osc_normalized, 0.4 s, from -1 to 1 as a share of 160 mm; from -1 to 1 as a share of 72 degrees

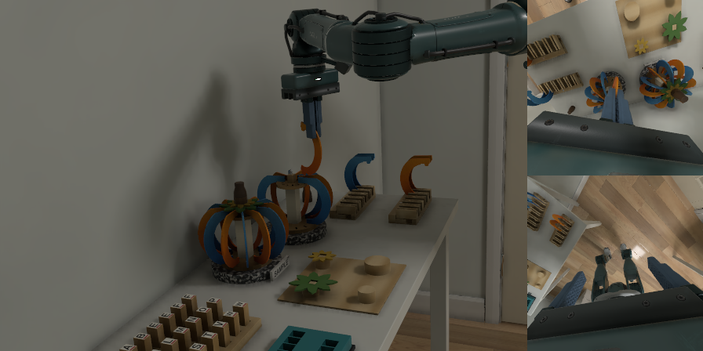R 345 -72 406, 0 0 -100, 0 -100 0, 110. L 397 488 244, -2 0 -100, -13 99 0, 2. Base. Camera -688 1134 518, 87 -42 -27, -46 -89 -8

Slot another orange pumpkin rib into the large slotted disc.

[0.000, 0.000, 0.000, 0.000, 0.000, 0.000, -1.00, 0.012, 0.010, -0.036, -0.001, 0.023, -0.012, 1.00, 0.000, 0.000, 0.000]
